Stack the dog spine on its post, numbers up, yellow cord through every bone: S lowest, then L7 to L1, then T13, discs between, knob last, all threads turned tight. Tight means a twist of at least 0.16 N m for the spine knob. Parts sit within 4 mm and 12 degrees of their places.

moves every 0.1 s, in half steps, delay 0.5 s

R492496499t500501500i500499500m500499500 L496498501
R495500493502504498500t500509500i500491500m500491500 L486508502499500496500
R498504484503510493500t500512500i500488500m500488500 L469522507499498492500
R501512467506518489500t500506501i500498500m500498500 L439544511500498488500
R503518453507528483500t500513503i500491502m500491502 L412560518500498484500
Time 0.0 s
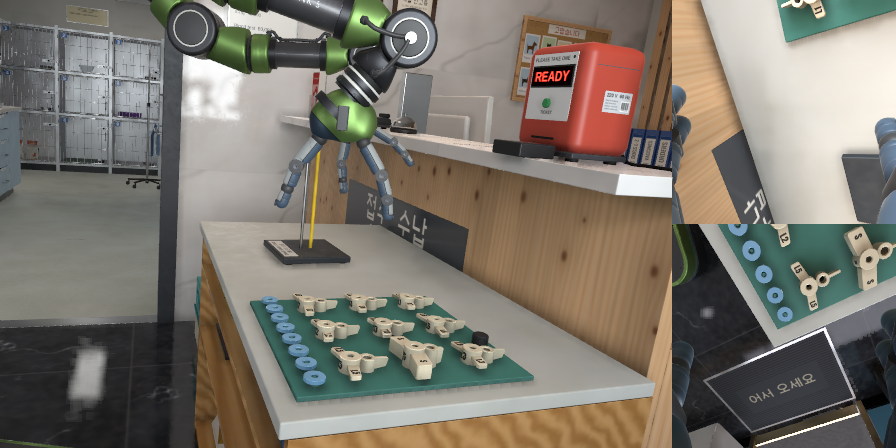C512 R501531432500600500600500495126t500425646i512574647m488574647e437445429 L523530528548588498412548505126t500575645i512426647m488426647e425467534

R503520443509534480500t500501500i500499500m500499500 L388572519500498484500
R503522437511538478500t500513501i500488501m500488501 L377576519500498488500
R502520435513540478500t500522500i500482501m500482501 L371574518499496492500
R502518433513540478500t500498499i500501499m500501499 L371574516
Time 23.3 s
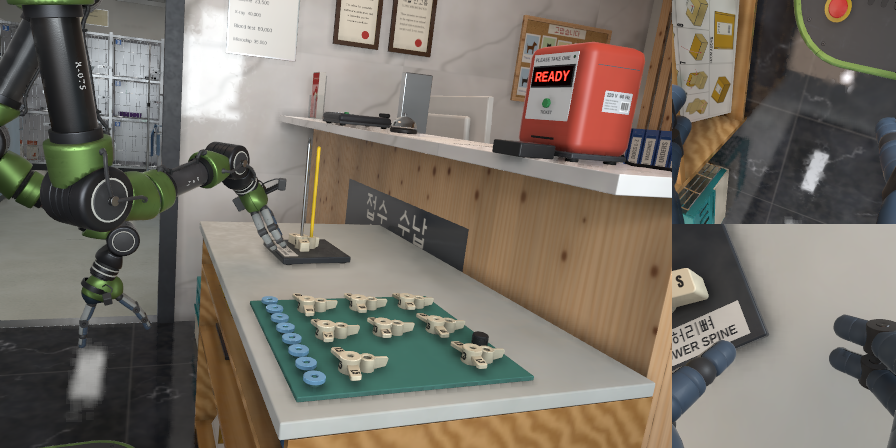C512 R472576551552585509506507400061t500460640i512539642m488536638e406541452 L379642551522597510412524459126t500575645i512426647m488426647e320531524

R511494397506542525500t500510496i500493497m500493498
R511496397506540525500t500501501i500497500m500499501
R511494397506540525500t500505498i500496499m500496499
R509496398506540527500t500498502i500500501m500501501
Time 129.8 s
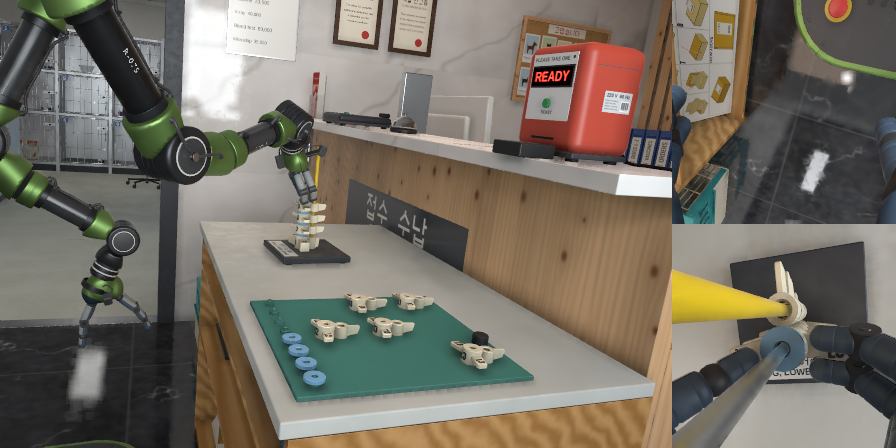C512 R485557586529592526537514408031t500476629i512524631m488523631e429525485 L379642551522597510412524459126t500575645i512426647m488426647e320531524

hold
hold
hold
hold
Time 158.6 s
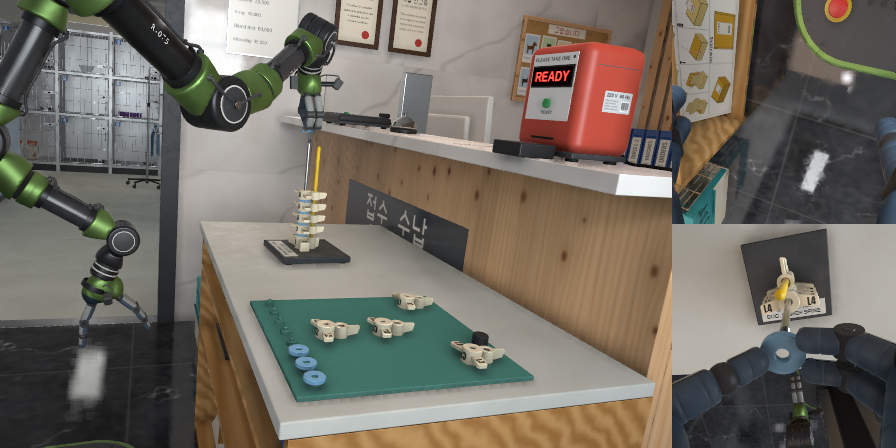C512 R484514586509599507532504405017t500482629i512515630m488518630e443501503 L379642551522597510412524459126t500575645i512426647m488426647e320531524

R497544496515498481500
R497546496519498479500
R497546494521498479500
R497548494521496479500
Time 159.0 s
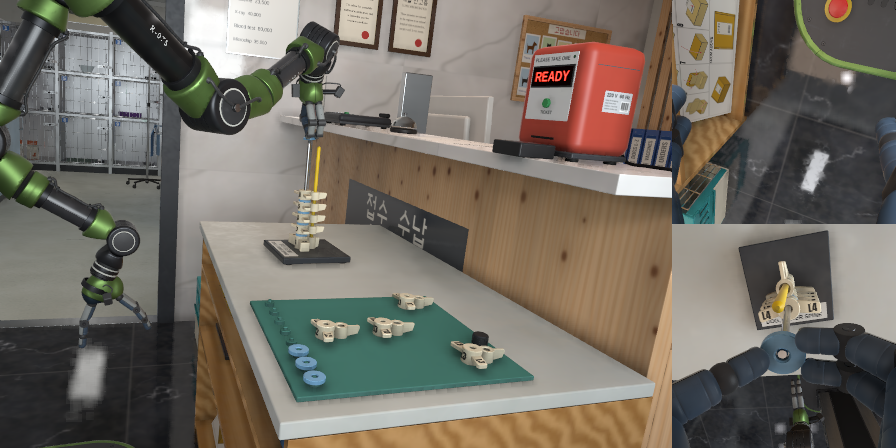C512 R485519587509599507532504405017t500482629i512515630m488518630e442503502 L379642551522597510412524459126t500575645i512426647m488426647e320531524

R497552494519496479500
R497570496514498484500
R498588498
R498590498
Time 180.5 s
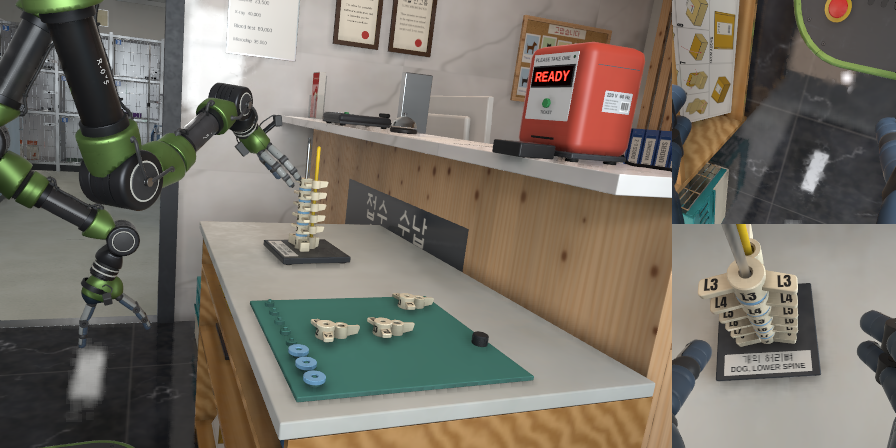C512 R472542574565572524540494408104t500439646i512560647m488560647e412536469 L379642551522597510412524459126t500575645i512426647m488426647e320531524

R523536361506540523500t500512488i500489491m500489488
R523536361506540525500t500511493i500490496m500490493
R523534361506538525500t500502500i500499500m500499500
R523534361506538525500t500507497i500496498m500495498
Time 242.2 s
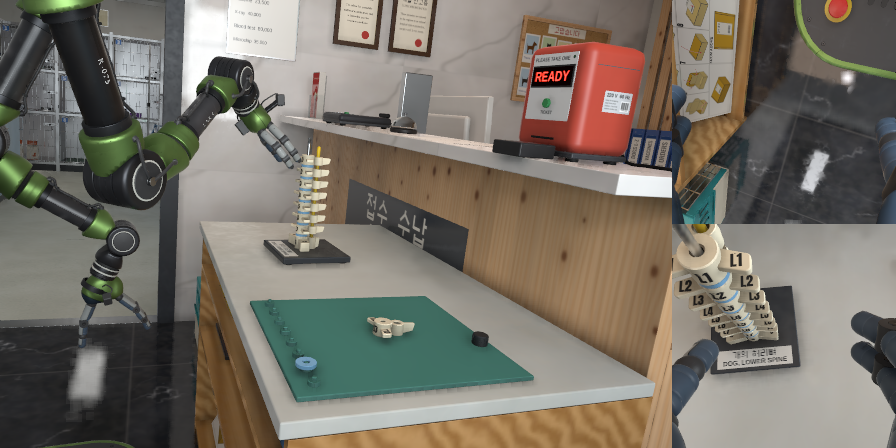C512 R472531562562576520535496406090t500446646i512552647m488554647e414535472 L379642551522597510412524459126t500575645i512426647m488426647e320531524

R524546363503528522500t500511492i500490495m500489493
R524546363504528524500t500505498i500496499m500495499
R525546361502528524500t500506497i500496498m500495498
R525546361502526524500t500504500i500497500m500497500
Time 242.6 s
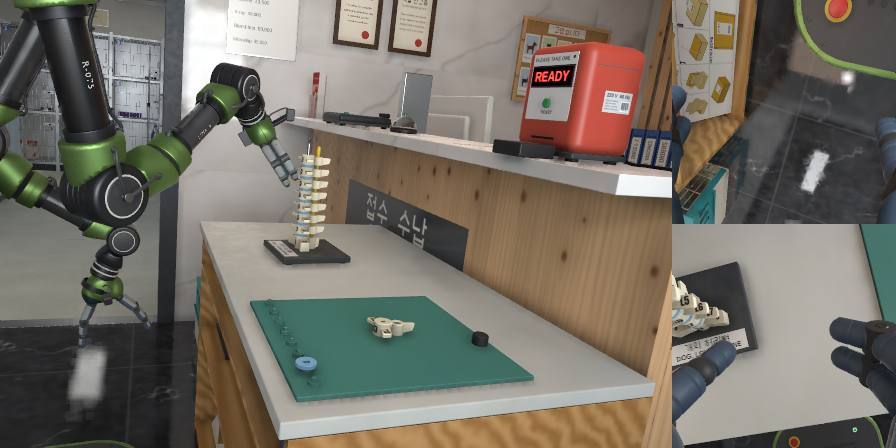C512 R476539540554583513521501402060t500460640i512536638m488538640e411540458 L379642551522597510412524459126t500575645i512426647m488426647e320531524

R524548363501526522500t500506497i500495498m500495498
R524546363501528522500t500512495i500491497m500491497
R524546363501528522500t500502500i500498500m500498500
R524548363501528522500t500498502i500502501m500501501
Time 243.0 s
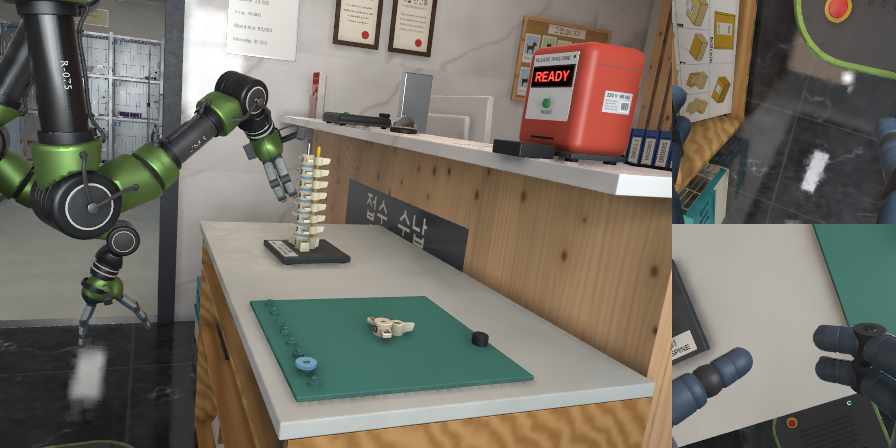C512 R480545521546589508507505400038t500471630i512526631m488527631e405542445 L379642551522597510412524459126t500575645i512426647m488426647e320531524

R526548363501528522500i500504502
R524548363501528522500
R526546363502528524500
R524548363502526524500
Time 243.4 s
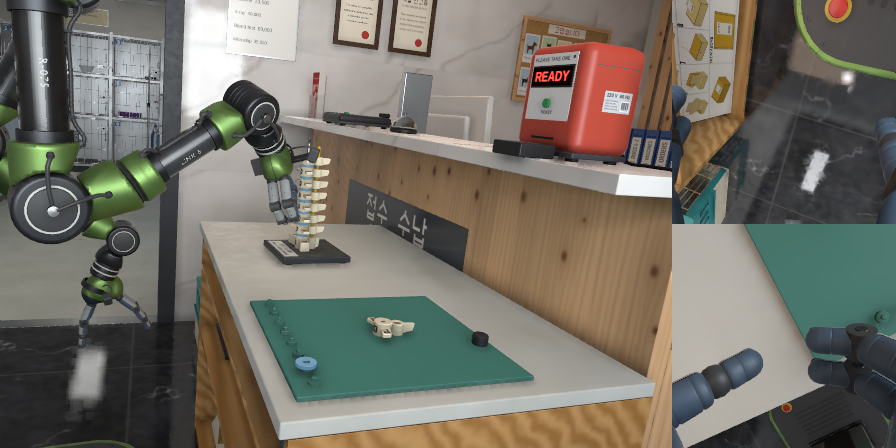C512 R484554496533594503490506401022t500481626i512520629m488520629e399542439 L379642551522597510412524459126t500575645i512426647m488426647e320531524

R526546363501526522500
R525546361501526522500
R525548361501526520500
R524548363501522518500
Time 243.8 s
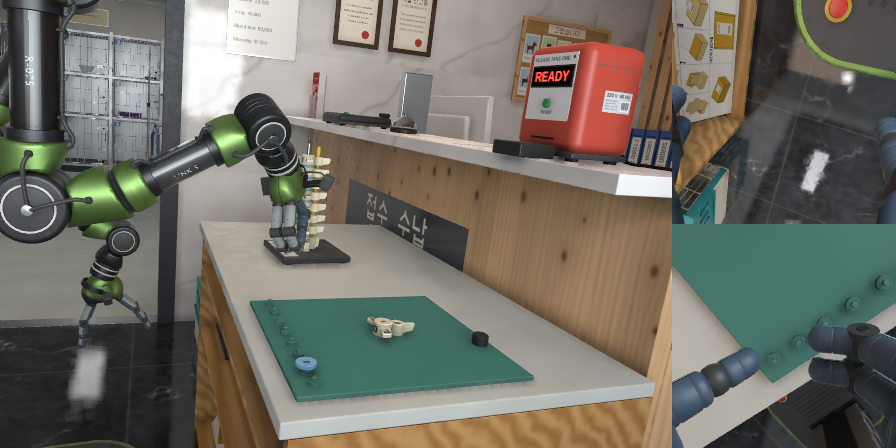C512 R488562474521598500474506404029t500477629i512523630m488523630e395542438 L379642551522597510412524459126t500575645i512426647m488426647e320531524

R523548369500516514500
R520540390499510508500
R513532413499506504500
R510520444
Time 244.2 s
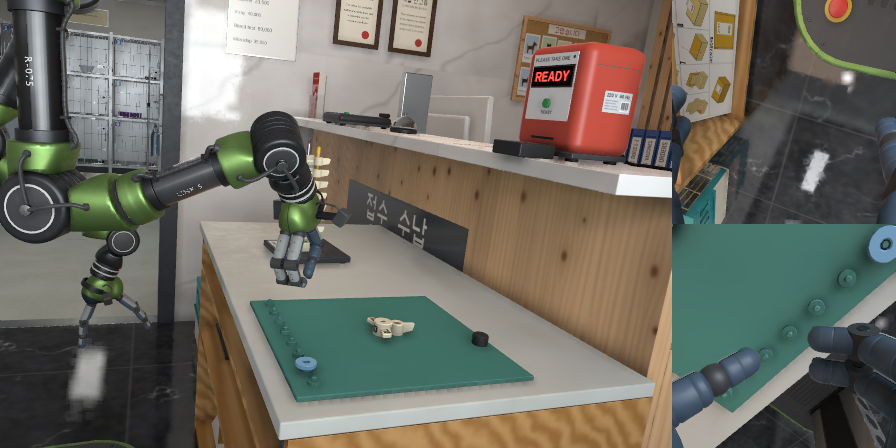C512 R491569455510600500462504408029t500476629i512523630m488523630e398542439 L379642551522597510412524459126t500575645i512426647m488426647e320531524

R505512465
hold
hold
hold
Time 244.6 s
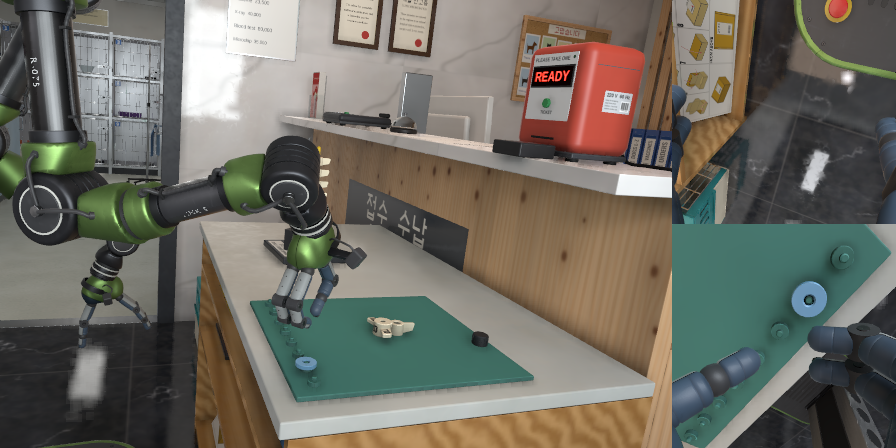C512 R496577432501600501452501412029t500476629i512523630m488523630e405542438 L379642551522597510412524459126t500575645i512426647m488426647e320531524

hold
hold
hold
R498500502
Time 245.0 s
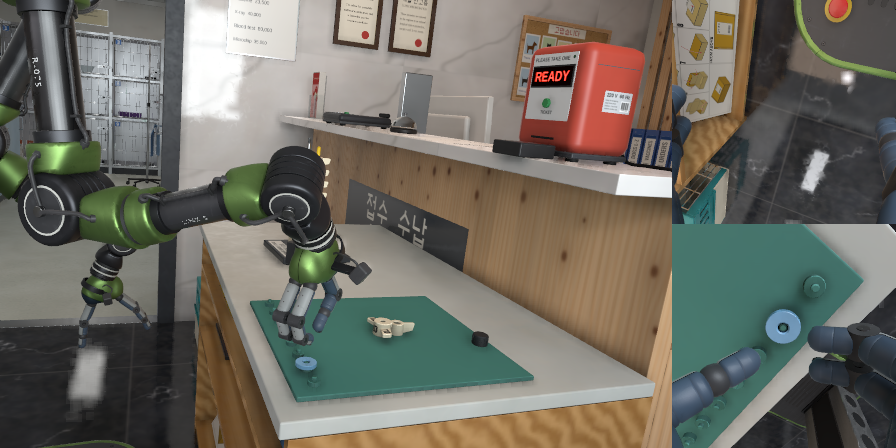C512 R497579426500600500451500413029t500476629i512523630m488523630e408542436 L379642551522597511412524459126t500575645i512426647m488426647e320531524

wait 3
R498518502
R499536504
R499550504
R500550502
R500540500
R500530500
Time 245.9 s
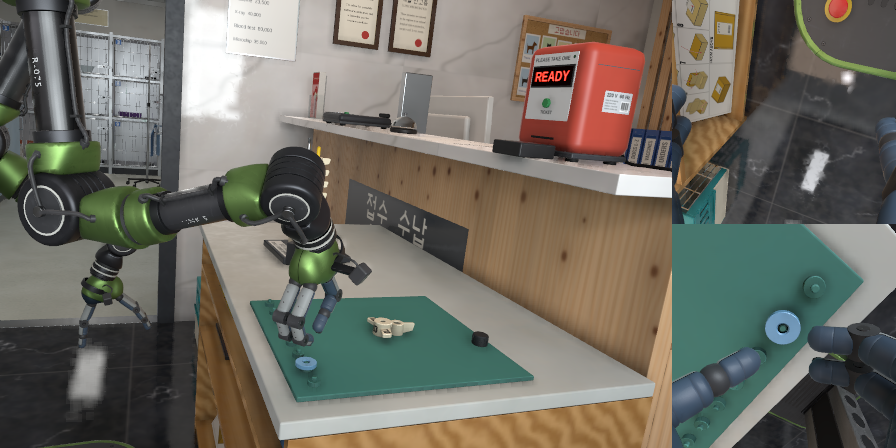C512 R497579426500600500451500413029t500476629i512523630m488523630e407542436 L379642551522597511412524459126t500575645i512426647m488426647e320531524

hold
hold
hold
Rt500504500i500496500m500496500
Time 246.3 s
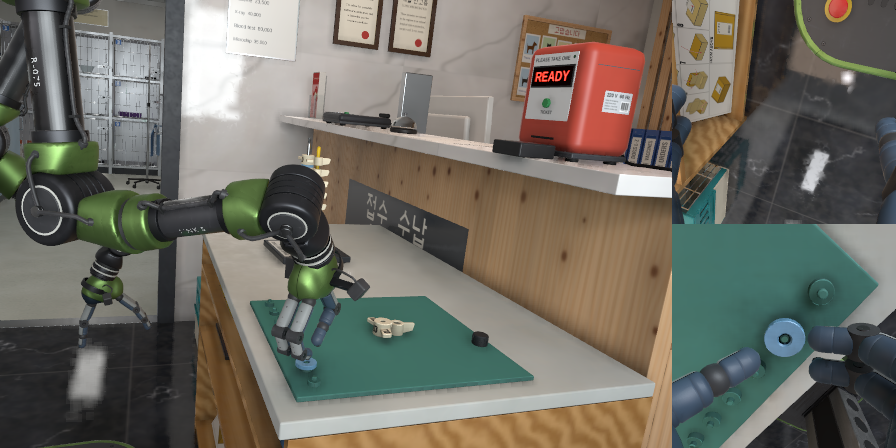C512 R496585427500600500451500413029t500476629i512523630m488523630e406542437 L379642551522597511412524459126t500575645i512426647m488426647e320531524

Rt500505500i500495500
Rm500495500
Rt500505500i500495500m500495500
Rt500505500i500495500m500495500
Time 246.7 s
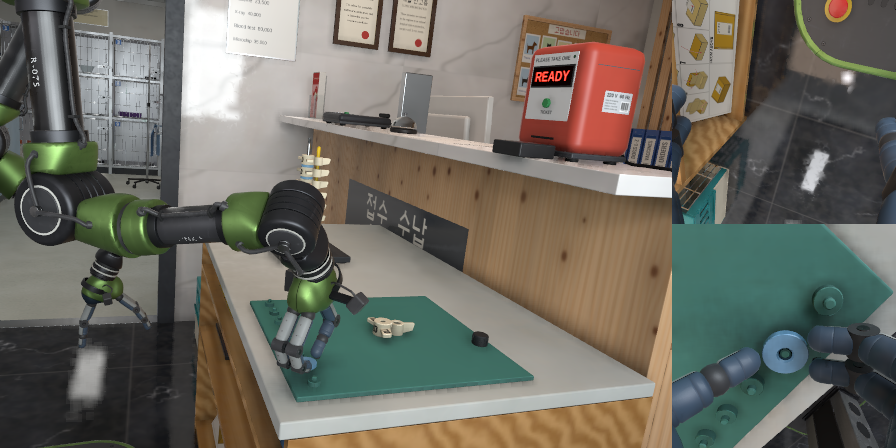C512 R497590427500600500451500413029t500476629i512523630m488523630e406542437 L379642551522597511412524459126t500575645i512426647m488426647e320531524

Rt500499500i500495500m500501500
Rt500501500i500499500m500499500
Rt500502499i500499499m500498499
Rt500504499i500499499m500497499
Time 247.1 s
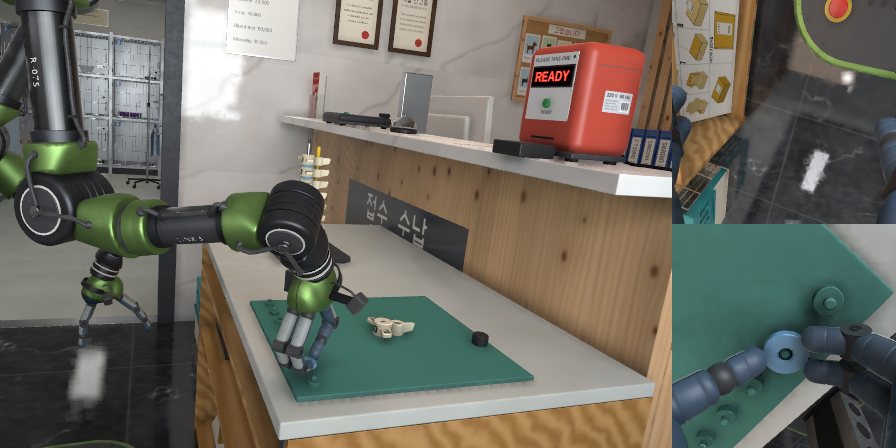C512 R497590427500600500451500413021t500481629i512519630m488519630e406542437 L379642551522597511412524459126t500575645i512426647m488426647e320531524

Rt500503499m500498499
hold
Ri500498499m500497499
hold
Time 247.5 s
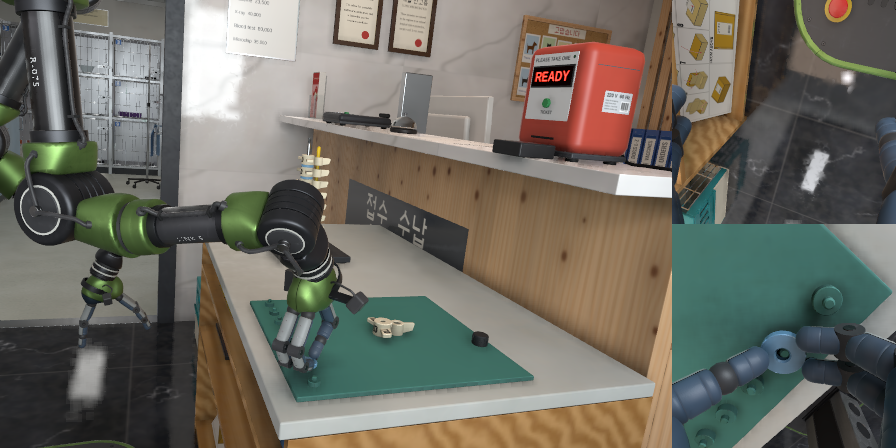C512 R497590426500600500451500413018t500482629i512516631m488518631e406542437 L379642551522597511412524459126t500575645i512426647m488426647e320531524

hold
R498488500t500504498i500497499
R498470502
R497440509500498500500
R497418523500496500500
R496410555500492500500
R493414588500486498500
R491424615502482498500
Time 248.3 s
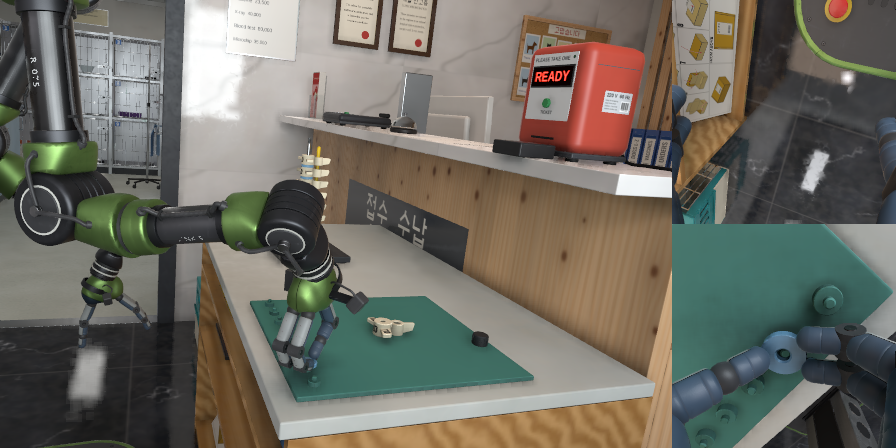C512 R497590427500600500451500413018t500482629i512516631m488518631e406542437 L379642551522597511412524459126t500575645i512426647m488426647e320531524

R489430627502480498500
R488434631502480498500
R488436633502478498500
R488436633502478498500
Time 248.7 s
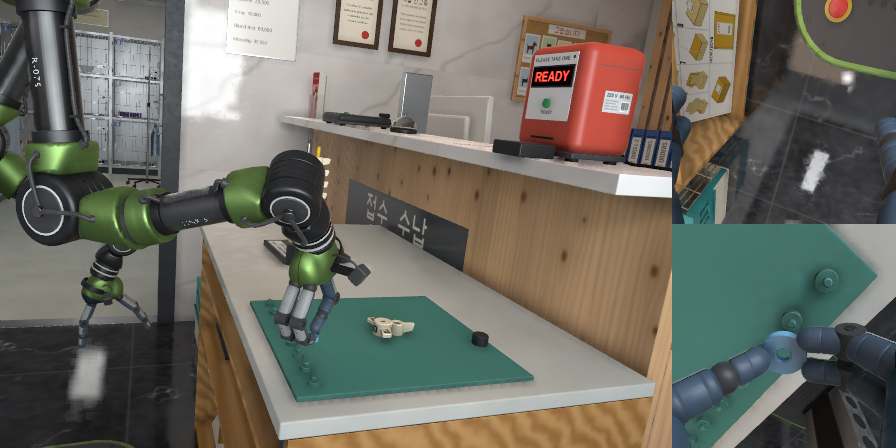C512 R496581428500600500452500412018t500482629i512516631m488518631e407542437 L379642551522597511412524459126t500575645i512426647m488426647e320531524

R488436633504478497500
R486438634504480497500
R488438633504480497500
R488438633502478498500
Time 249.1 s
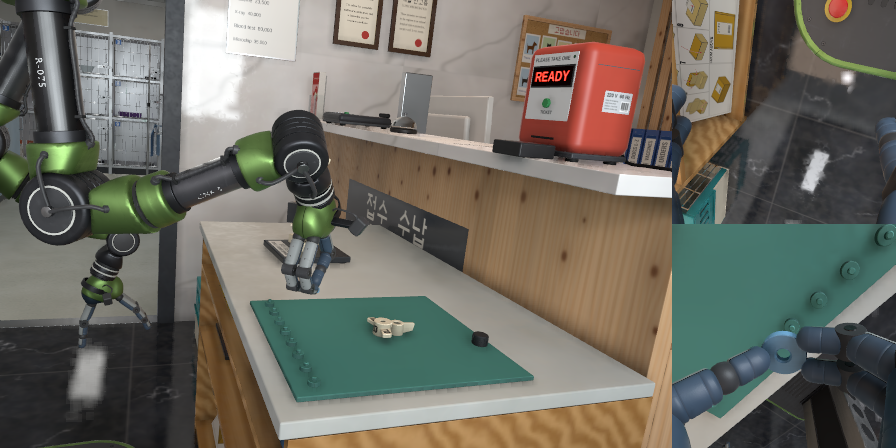C512 R495567449502600500462500407018t500482629i512516631m488518631e407542438 L379642551522597511412524459126t500575645i512426647m488426647e320531524

R488436633502478498500
R488436633502478498500
R488436633502480498500
R488436633504480497500
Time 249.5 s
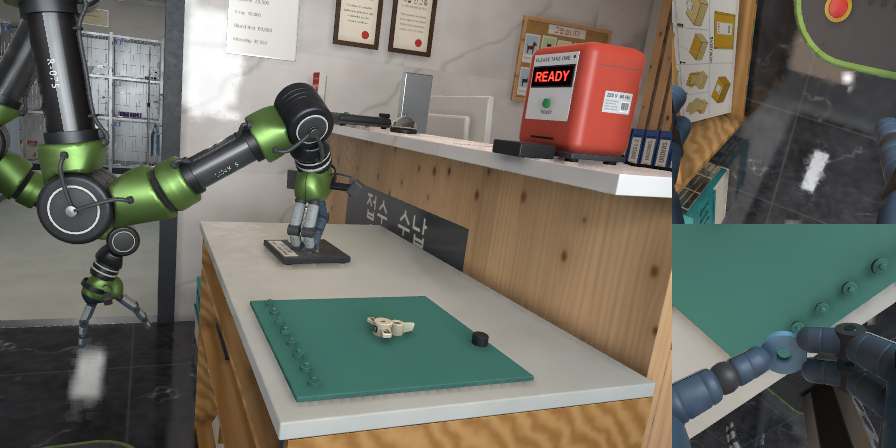C512 R493557470503600500473501404018t500482629i512516631m488518631e411541441 L379642551522597511412524459126t500575645i512426647m488426647e320531524

R488436633504480497500
R488436633504478497500
R486436634502478498500
R486436634502478498500
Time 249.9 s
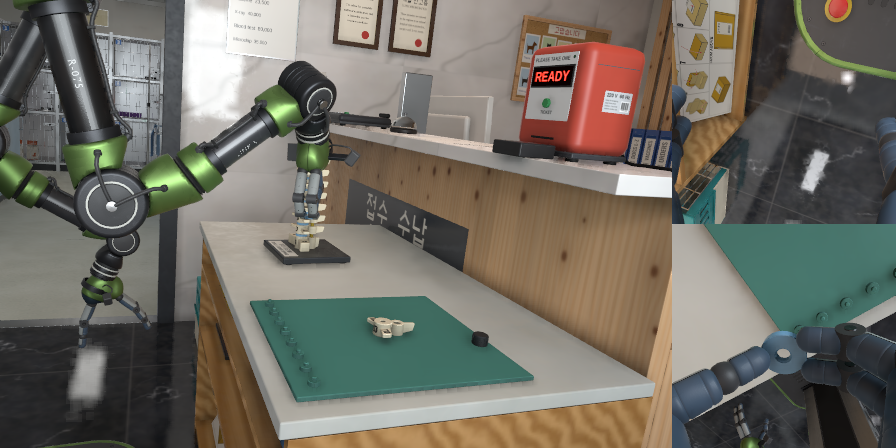C512 R492548489505600501483502401018t500482629i512516631m488518631e420539447 L379642551522597511412524459126t500575645i512426647m488426647e320531524

R486436632502478498500
R488436631502480498500
R488436631502480498500
R488438633502480498500
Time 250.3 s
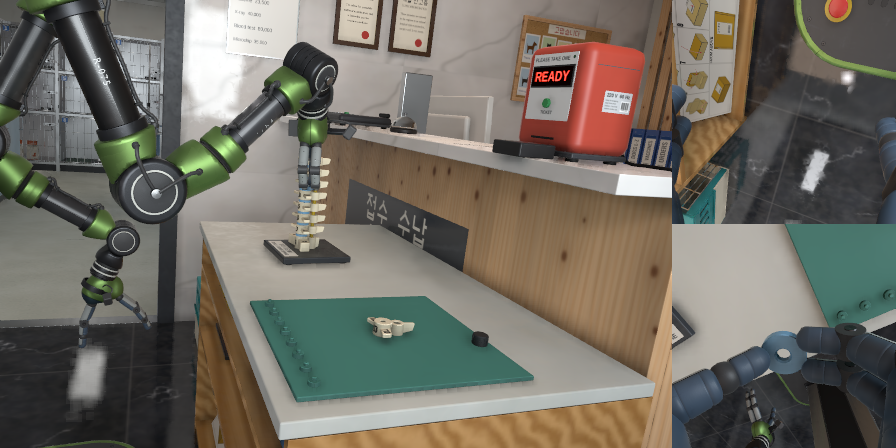C512 R490537513506600502496503400018t500482629i512516631m488518631e429535458 L379642551522597511412524459126t500575645i512426647m488426647e320531524

R486442634503478495500
R486450636503480495500
R487456638504480497500
R487466640502482498500
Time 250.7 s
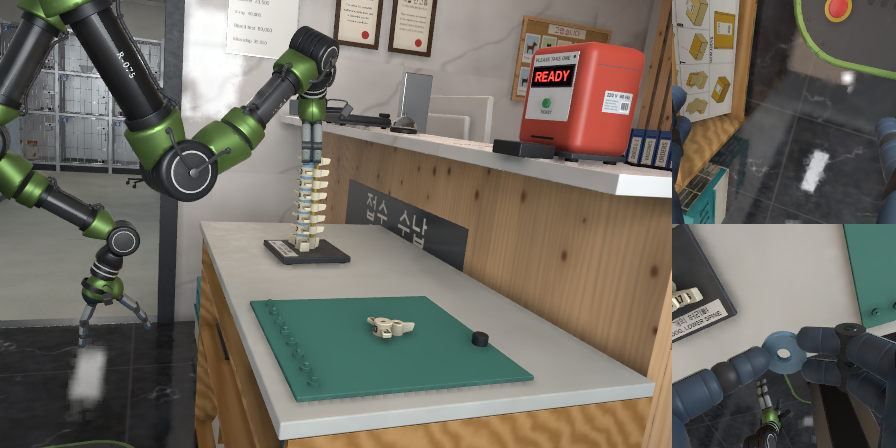C512 R488527535507600503508503400018t500482629i512516631m488518631e437528472 L379642551522597510412524459126t500575645i512426647m488426647e320531524

R487474638502482498500
R487484615502486498500
R491490588504488497500
R495494557
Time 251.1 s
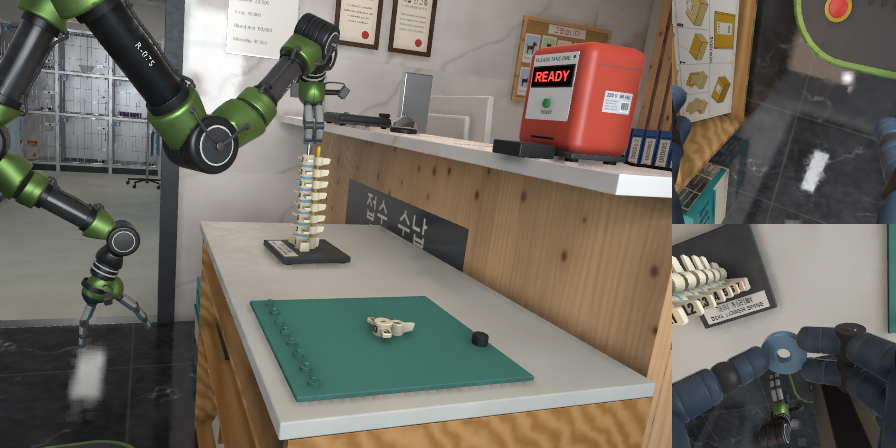C512 R487518556508600504520503402018t500482629i512516631m488518631e441518486 L379642551522597510412524459126t500575645i512426647m488426647e320531524

R497496535
hold
hold
hold
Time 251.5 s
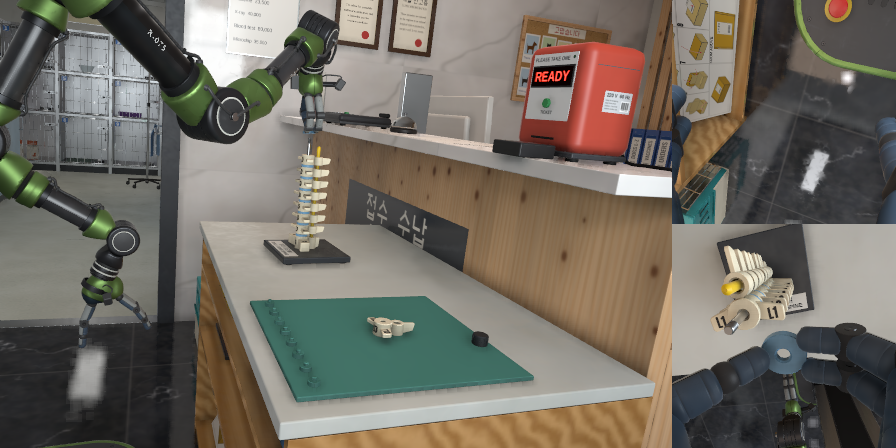C512 R485514578508600505529502404018t500482629i512516631m488518631e443505500 L379642551522597510412524459126t500575645i512426647m488426647e320531524

hold
hold
hold
hold
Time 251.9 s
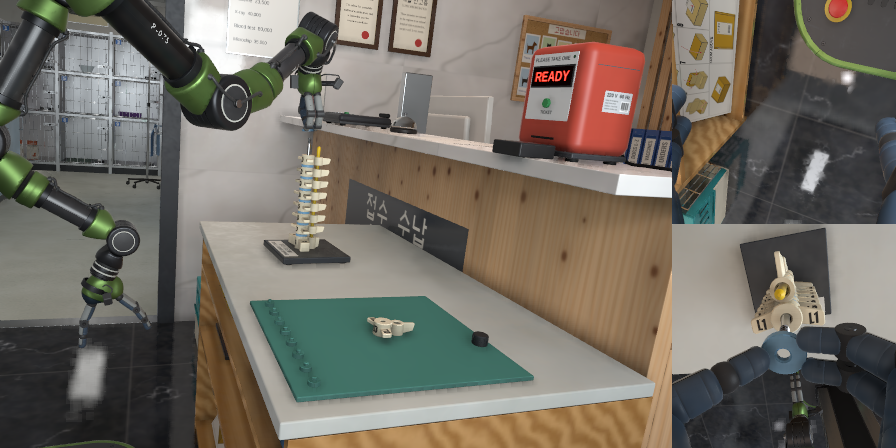C512 R484513586508599506532503405018t500482629i512516631m488518631e443501504 L379642551522597510412524459126t500575645i512426647m488426647e320531524

R499498494
hold
R499498494
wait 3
R504508497
R508518499
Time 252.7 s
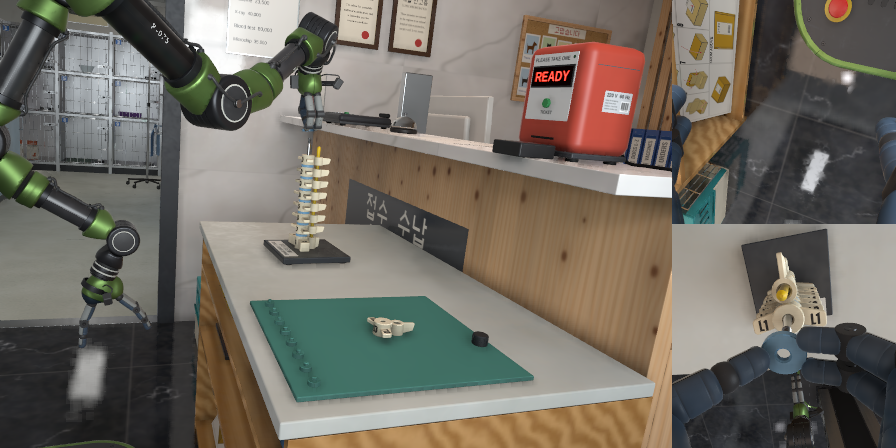C512 R484513587509599507532504405018t500482629i512516631m488518631e443501504 L379642551522597510412524458126t500575645i512426647m488426647e320531524

R508524499
R506522499
R502524498
R500526498
R497532496
R497534496
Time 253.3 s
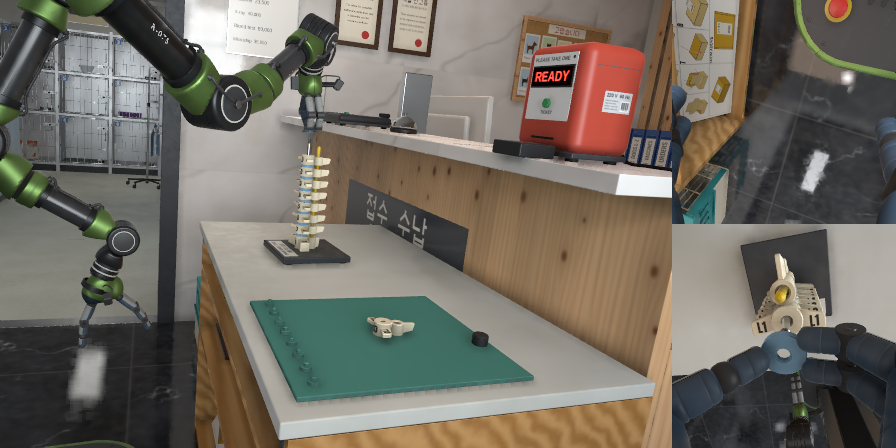C512 R484514586509599507532504405018t500482629i512516631m488518631e443501503 L379642551522597510412524459126t500575645i512426647m488426647e320531524

R497536496
R500534498
R500528498
R500520498t500503499i500498499
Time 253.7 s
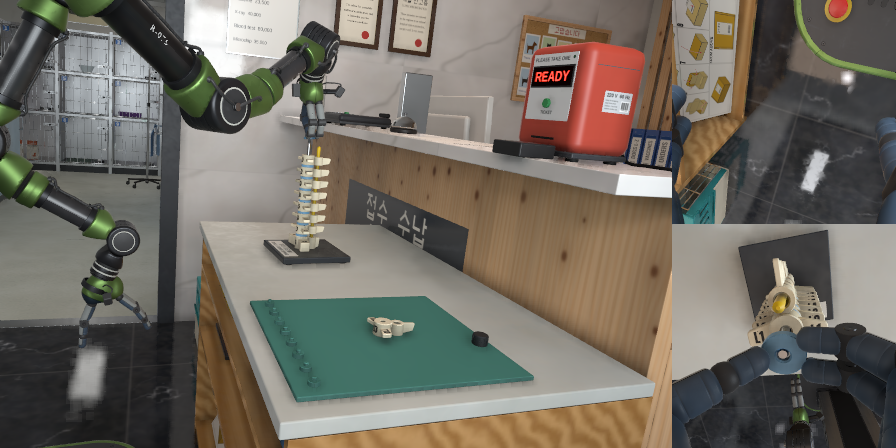C512 R485518587508599507532504405018t500482629i512516631m488518631e443502502 L379642551522597510412524459126t500575645i512426647m488426647e320531524

R499512496t500501500i500499500m500499500
Rt500499500i500501500m500501500
Rt500498500i500503500m500503500
Rt500496500i500504500m500504500
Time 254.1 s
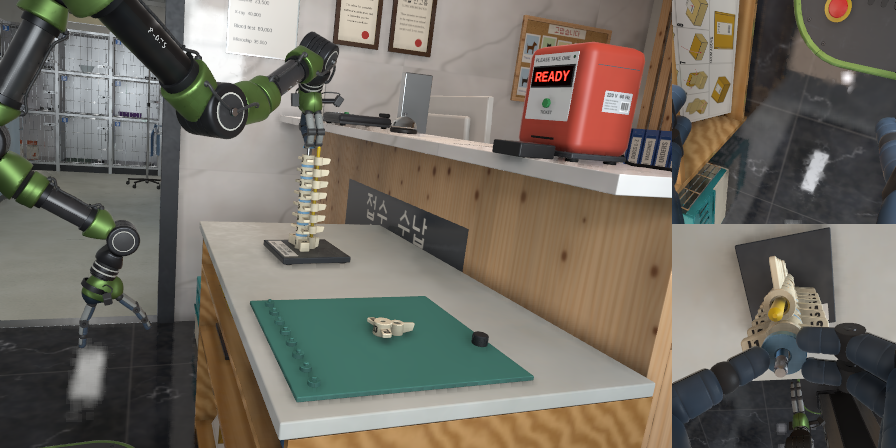C512 R485524587509599507532504405018t500482629i512516631m488518631e442505501 L379642551522597510412524458126t500575645i512426647m488426647e320531524

R498498498t500494500i500507500m500505500
hold
hold
hold
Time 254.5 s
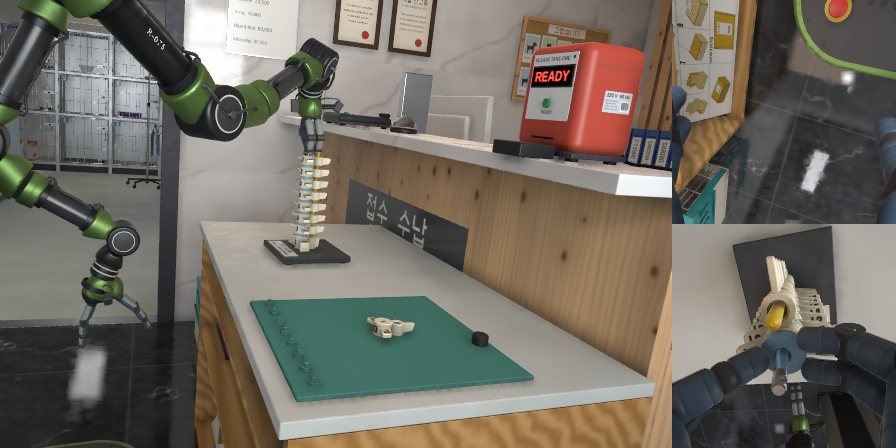C512 R485527587508599507532504405018t500482630i512516631m488518631e441506500 L379642551522597510412524459126t500575645i512426647m488426647e320531524

hold
R499496496
R499490496
R499482496
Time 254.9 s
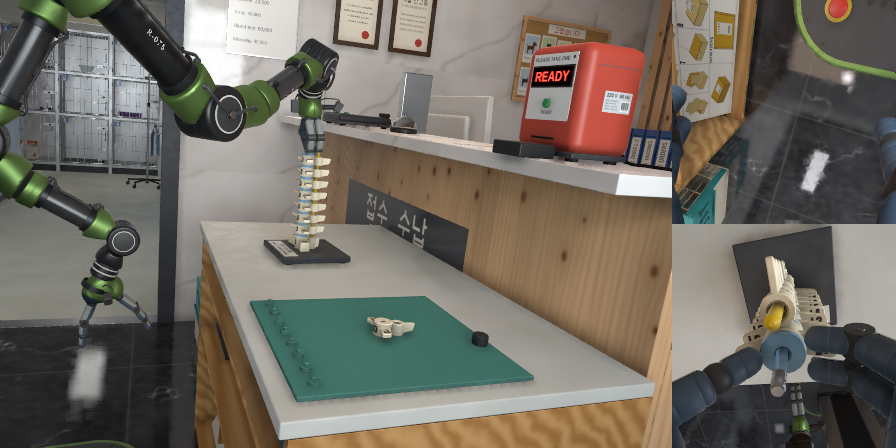C512 R485527587509599507532504405028t500477630i512522631m488523631e441506500 L379642551522597510412524459126t500575645i512426647m488426647e320531524

R500474498
R498472498
R498478498
hold
hold
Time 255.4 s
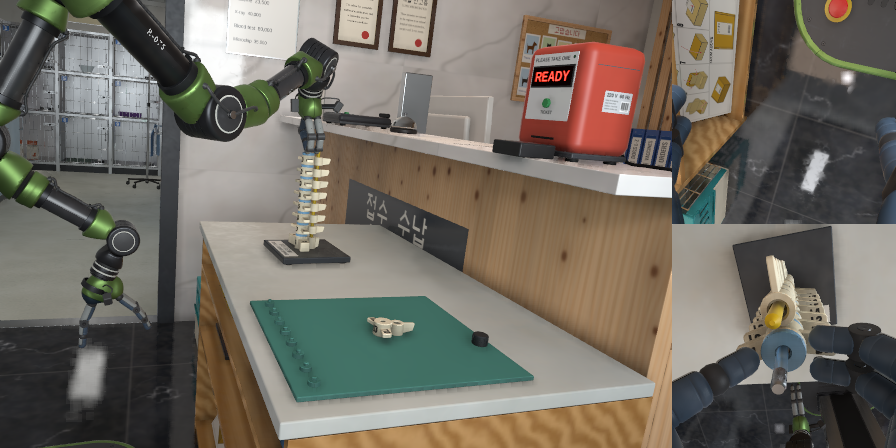C512 R485527586509599507532504405031t500476630i512524631m488524631e441506500 L379642551522597510412524459126t500575645i512426647m488426647e320531524

hold
hold
Rt500499500
Rt500493506i500506505m500506505
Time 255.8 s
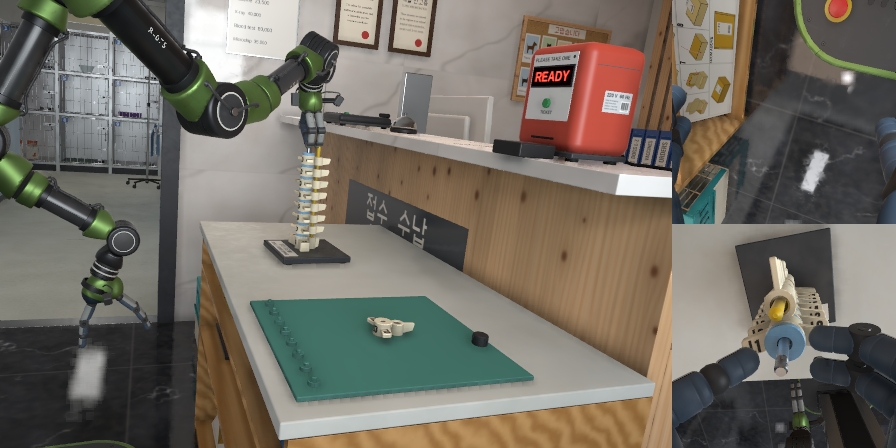C512 R485523587509599507532504405031t500476630i512524631m488524631e442504501 L379642551522597510412524459126t500575645i512426647m488426647e320531524

Rt500478515i500521514m500521514
Rt500461516i500539516m500539516
Rt500460510i500543510m500543510
hold
Rt500488500i500515499m500515499
Rt500493499i500505499m500505499
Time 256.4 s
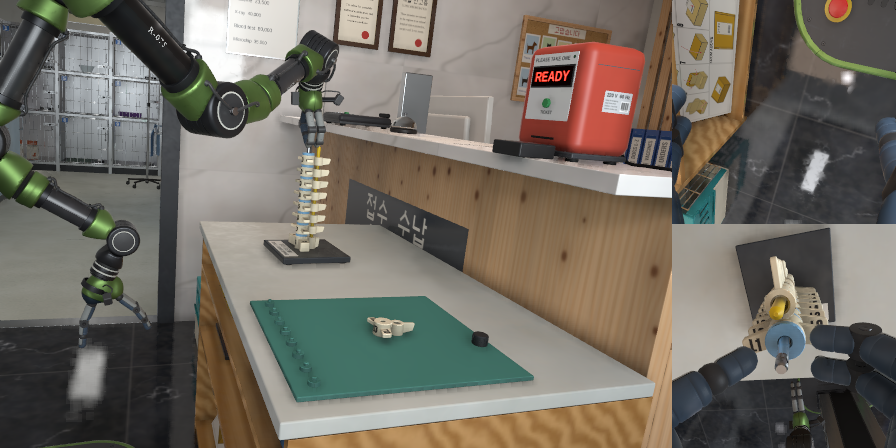C512 R485523587509599507532504405037t500472633i512526634m488526634e442504501 L379642551522597510412524459126t500575645i512426647m488426647e320531524

Rm500502500
R495496497
R478492489
R456486478t500505500i500496500m500495500
